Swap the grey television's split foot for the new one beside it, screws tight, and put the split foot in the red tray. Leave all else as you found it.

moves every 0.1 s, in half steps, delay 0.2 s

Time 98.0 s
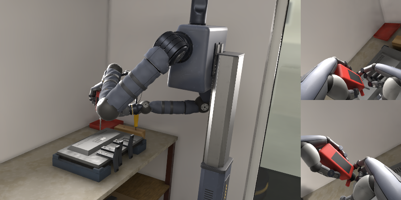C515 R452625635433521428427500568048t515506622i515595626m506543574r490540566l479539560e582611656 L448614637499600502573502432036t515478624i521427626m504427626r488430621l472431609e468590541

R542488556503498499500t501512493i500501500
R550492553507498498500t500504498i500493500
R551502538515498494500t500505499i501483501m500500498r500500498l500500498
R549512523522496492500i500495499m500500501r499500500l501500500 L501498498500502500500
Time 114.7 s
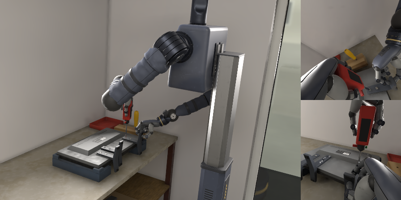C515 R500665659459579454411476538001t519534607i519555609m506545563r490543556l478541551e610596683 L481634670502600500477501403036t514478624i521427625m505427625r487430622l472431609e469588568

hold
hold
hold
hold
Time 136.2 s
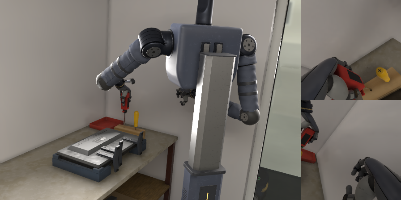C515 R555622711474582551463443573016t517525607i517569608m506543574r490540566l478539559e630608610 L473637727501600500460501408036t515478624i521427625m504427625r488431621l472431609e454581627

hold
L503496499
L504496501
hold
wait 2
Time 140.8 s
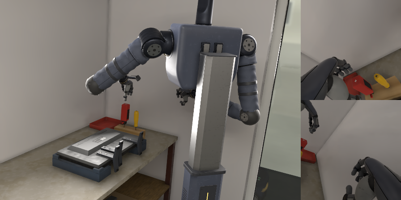C515 R555622711474582551463443573016t517525607i517569608m506543574r490540566l478539559e631608610 L477621713501597523475522406067t515494624i521413626m504412626r487412621l473412609e445582606

L515504442525476494500
L516514440525478494500
L515518442525478496500
L514518446525478496500
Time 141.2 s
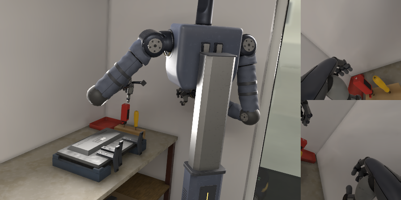C515 R555622711474582551463443573016t517525607i517569608m506543574r490540566l478539559e631608610 L481619701499591541493541409067t515494624i521413626m504412626r487412621l473412609e451589586

L511516453520480496500
L508516463515484499500
L504510480
L502506494
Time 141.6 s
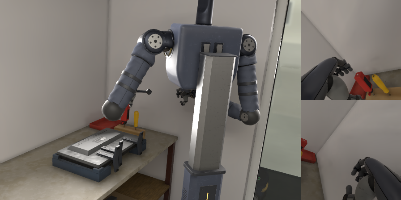C515 R555622711474582551463443573016t517525607i517569608m506543574r490540566l478539559e631608610 L483621690495583555508556417067t515494624i521413626m504412626r487412621l473412609e470598566

hold
hold
hold
hold
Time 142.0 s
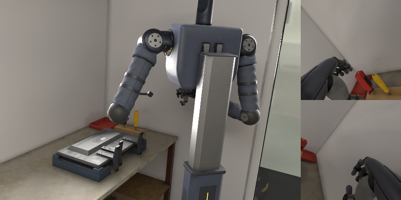C515 R555622711474582551463443573016t517525607i517569608m506543574r490540566l478539559e630608610 L483622689493582557509557419067t515494624i521413626m504412626r487412621l473412609e477600562

B500500502
B500500508
B500500518
B500500528
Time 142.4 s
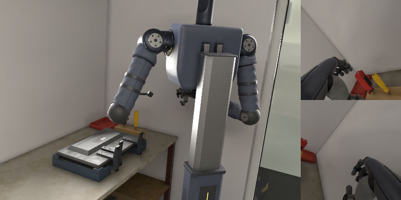C515 R555622711474582551463443573016t517525607i517569608m506543574r490540566l478539559e630608610 L484622689493582557509557418067t515494624i521413626m504412626r487412621l473412609e477600562

R498500499 L499500497 B500500538
B500500546
R498498499 L499500497500498500500 B500500553
R498500499 B500500560
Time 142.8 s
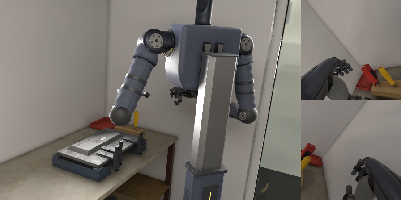C515 R544622709469582548456443569016t517525607i517569608m506543574r490540566l478539559e629608615 L474622680488582556517557420067t515494624i521413626m504412626r487412621l473412609e479600555

R498500499 B500500566
L498500499 B500500571
B500500575
B500500579
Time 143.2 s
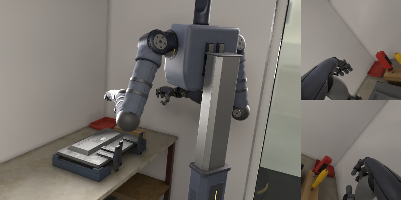C515 R522622703461582542444443560016t517525607i517569608m506543574r490540566l478539559e623608626 L459622662477582552533557425067t515494624i521413626m504412626r487412621l473412609e488600541

B500500580
B500500581
B500500580
B500500579
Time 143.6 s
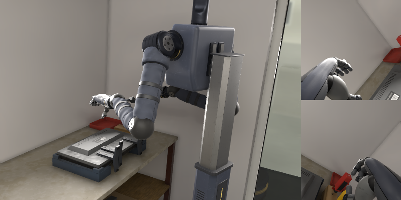C515 R496622689452582531431443544016t517525607i517569608m506543574r490540566l478539559e613608638 L445622634465582545550557434067t515494624i521413626m504412626r487412621l473412609e502600524

B500500576
B500500572
B500500566
B500500560
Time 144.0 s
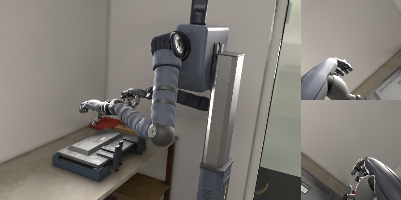C515 R475622670446582519422443527016t517525607i517569608m506543574r490540566l478539559e601608648 L438622605456582536564557448067t515494624i521413626m504412626r487412621l473412609e520600511

B500500554
B500500546
B500500537
L501500503 B500500528
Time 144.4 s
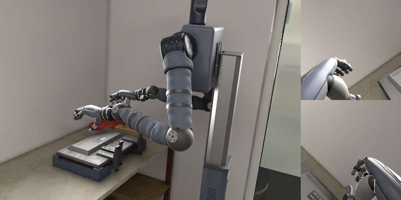C515 R462622653444582509419443513016t517525607i517569608m506543574r490540566l478539559e589608654 L438622582450582527572557460067t515494624i521413626m504412626r487412621l473412609e535600504

R501500503 B500500519
B500500510
R501500503 L499498502
hold
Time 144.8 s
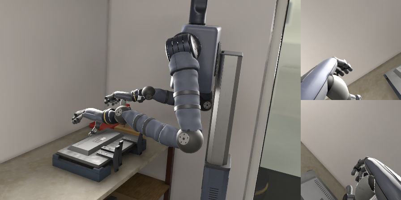C515 R458622645443582505418443507016t517525607i517569608m506543574r490540566l478539559e584608656 L439622572448582524575557466067t515494624i521413626m504412626r487412621l473412609e544600501

L499500502
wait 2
R503502499498500499500 L501500498
R515508494491502497500e513496506 L497500489
R528518491481504494500e523492514 L494500479
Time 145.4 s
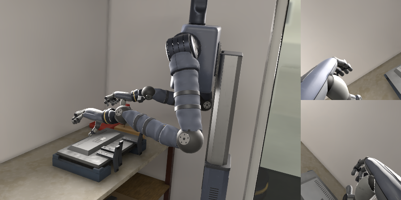C515 R458622645443582504418443506016t517525607i517569608m506543574r490540566l478539559e583608656 L439622573448582523575557466067t515494624i521413626m504412626r487412621l473412609e544600502

R541526486473506491500e532488519 L492500472
R547530480467508491500e539486511 L492500466
R549532479465508490500e543484498 L492500466
R551534481466506489500e546484490 L492500468
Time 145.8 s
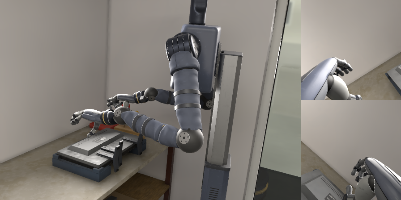C515 R464626643447584495416448516016t517525607i517569608m506543574r490540566l478539559e588606659 L438622569448582523575557466067t515494624i521413626m504412626r487412621l473412609e543598498

R551532481466506489500e544482487 L492498472
R549534481466508489500e541480491 L494500479
R547540480466508489500e539480492 L497500489
R543552479468506489500e530484491
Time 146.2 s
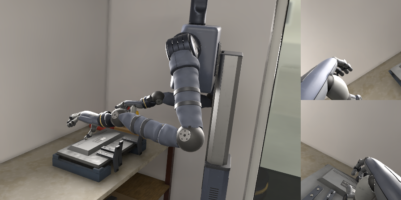C515 R473632638452585478414459531016t517525607i517569608m506543574r490540566l478539559e598603657 L437622562448582523575557466067t515494624i521413626m504412626r487412621l473412609e543595493

R522570473477504492500e508498482 L500500500
R497584472487504496500e482512471
R484578473
R484560480
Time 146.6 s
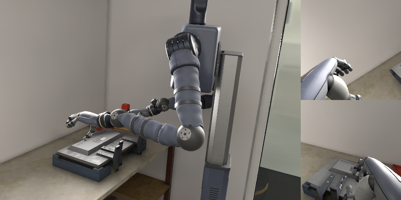C515 R483645632457581459413476544016t517525607i517569608m506543574r490540566l478539559e603600654 L436622560448582523575557466067t515494624i521413626m504412626r487412621l473412609e543594492

R491532489
R499510497
hold
hold
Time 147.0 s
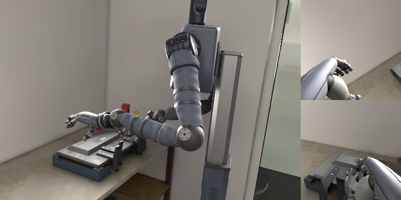C515 R480658628457580458414478545016t517525607i517569608m506543574r490540566l478539559e598603649 L436622560448582523575557466067t515494624i521413626m504412626r487412621l473412609e543594492

hold
hold
L499502497
hold
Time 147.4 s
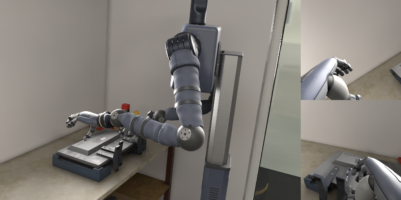C515 R480658628457580458414478545016t517525607i517569608m506543574r490540566l478539559e598603649 L436622560448582523575557466067t515494624i521413626m504412626r487412621l473412609e543594492

hold
L500500500
hold
hold
R490516492
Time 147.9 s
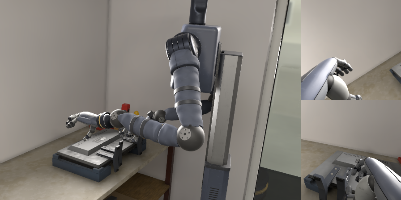C515 R480658628457580458414478545016t517525607i517569608m506543574r490540566l478539559e598603649 L436623560448582523575557466067t515494624i521413626m504412626r487412621l473412609e543594491

R482530484
R482530484500498500500
R487522489
R490516492
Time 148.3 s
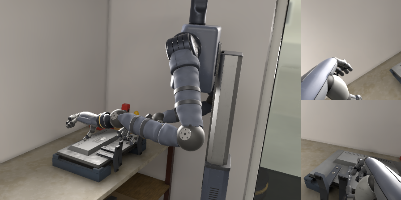C515 R478662625457580458414478545016t517525607i517569608m506543574r490540566l478539559e595604647 L436623560448582523575557466067t515494624i521413626m504412626r487412621l473412609e543594491

R492514493
R496508494
R499502497
hold
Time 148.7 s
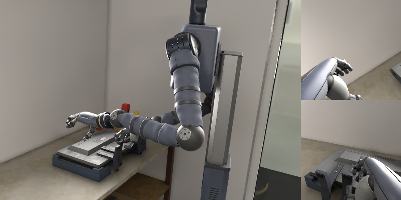C515 R476666624458580457413478545016t517525607i517569608m506543574r490540566l478539559e592605645 L436623560448582523575557466067t515494624i521413626m504412626r487412621l473412609e543594491

hold
Rt500504500i500496500
Rt500505500i500495500
Ri500495500
Ri501495500
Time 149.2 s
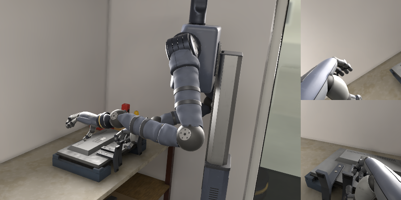C515 R476666623458580457413478544015t517526607i517568608m506543574r490540566l478539559e592605644 L436623560448582523575557466067t515494624i521413626m504412626r487412621l473412609e543594491

Rt500502500i501495500
Rt500502500i501495500
Rt500503500i500495500 L500500500
Rt500503500i500495500
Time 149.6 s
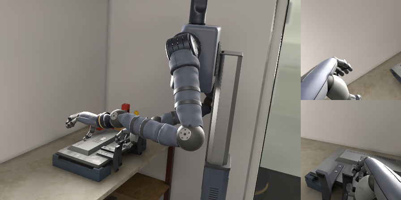C515 R476666623458580457413478544007t517530607i518561608m506543574r490540566l478539559e592605644 L436623560448582523575557466067t515494624i521413626m504412626r487412621l473412609e543594491

Rt500503500i500495500
Rt500501499i500499499
Rt501505496i501494496m500500499r500500499l501500499
Rt502512493i503489492m500500497r500500497l501500497
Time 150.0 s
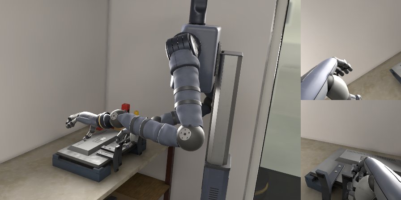C515 R476666623458580457413478544001t517533607i518556609m506543574r490540566l478539559e592605644 L436623560448582523575557466067t515494624i521413626m504412626r487412621l473412609e543594491

Rt502516491i503485490
Rm500500497r500500497l501500497
Rt502517490i504483489m500500497r500500497
Rm500500497r500500497l500501498
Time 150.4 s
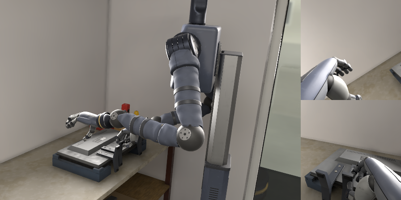C515 R476666623458580457413478544001t518534606i519556608m507543572r490540564l479539557e592605644 L436623560448582523575557466067t515494624i521413626m504412626r487412621l473412609e543594491

Rm500500497r500500497l500500498
R499496502 L500498500
R492472504m500500497r500501497l500501498 L501490504
R484444509 L503482509
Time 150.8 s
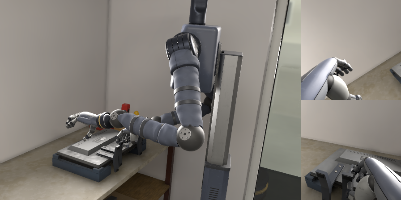C515 R476666623458580457413478544000t517534607i519556608m507544568r490540560l479540554e592605644 L436623560448582523575557466067t515494624i521413626m504412626r487412621l473412609e543594491

R478424522502498501500m500500497 L504474514
R471416537504496499500m500501498r499501499l500501499 L505468516
R465432560509494499500 L506464521
R461452580515490501500 L506462521
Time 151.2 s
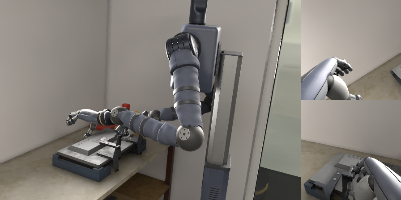C515 R473655626458580458413478544000t518534607i519555609m507544565r491541557l479540552e592605649 L436619561448582523575557466067t515494624i521413626m504412626r487412621l473412609e542594491

R459464592517488499500m500501499r500501499l500501499 L503460522502502501500
R458468594517488499500 L505458523
R460470594517488499500 L506460521500500500500
R461470592518488498500 L504462518
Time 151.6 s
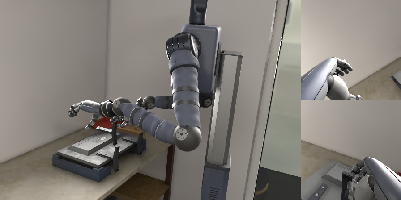C515 R465643642461584463410474536001t518534607i519555609m507545563r490542557l478542551e584606669 L437611566448582524574557466067t515494624i521413626m504412626r487412621l473412609e539594492

R461470592518490498500 L505466516
R461470592517488499500e452448598 L504470514
R461470592517488499500e454438594 L504476512
R460470594517488499500 L503482509
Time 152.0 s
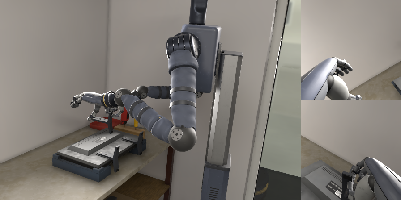C515 R457638660465589470407472525001t518534607i519555609m507545562r490542556l478542551e573599692 L438603570448582524574557466067t515494624i521413626m504412626r487412621l473412609e536595493

R461470592517488499500 L503488505
R463470591518488498500
R463470591518488498500 L500500500
R461470592517488499500
